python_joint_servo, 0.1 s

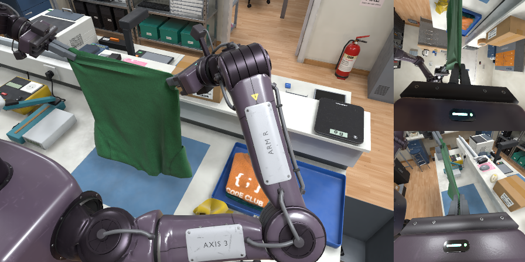R joints 103 69 -61 107 -68 44 81, 465 -148 568, 20 83 -53, 97 -23 0, 3. L joints 101 75 -61 107 -64 47 -100, 466 180 568, 22 -86 -47, 97 25 0, 3. Torso joints 859. Base. Camera -42 -437 975, 64 28 -72, 40 -92 -1
right.servo_j([1.796, 1.199, -1.060, 1.873, -1.183, 0.767, 1.413])
right.gripper.move(0.003)
left.servo_j([1.758, 1.308, -1.062, 1.875, -1.117, 0.828, -1.752])
left.gripper.move(0.003)
torso.move(0.859)
base.move(0.000, 0.000, 0.000)

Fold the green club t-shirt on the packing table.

right.servo_j([1.797, 1.210, -1.052, 1.885, -1.180, 0.772, 1.421])
right.gripper.move(0.004)
left.servo_j([1.762, 1.318, -1.056, 1.886, -1.118, 0.832, -1.747])
left.gripper.move(0.005)
